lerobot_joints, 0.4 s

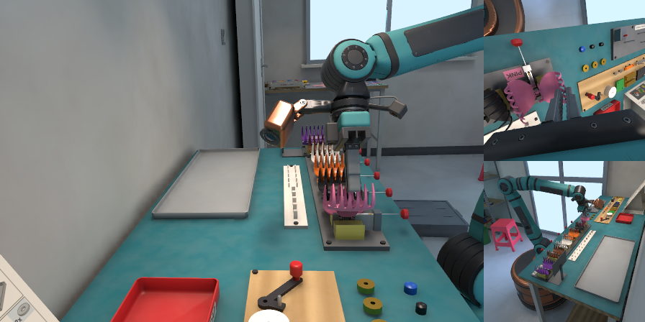R joints 8 -23 125 27 72 9, 453 45 118, 19 42 -89, 35 82 46, 8. Camera 826 580 365, -29 -91 -29, -95 32 -5
{"j1.pos": 7.7, "j2.pos": -23.4, "j3.pos": 125.1, "j4.pos": 27.4, "j5.pos": 72.0, "j6.pos": 8.6, "grip.pos": 7}

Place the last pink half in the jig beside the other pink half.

{"j1.pos": 8.2, "j2.pos": -23.2, "j3.pos": 127.9, "j4.pos": 28.3, "j5.pos": 69.1, "j6.pos": 6.4, "grip.pos": 0}
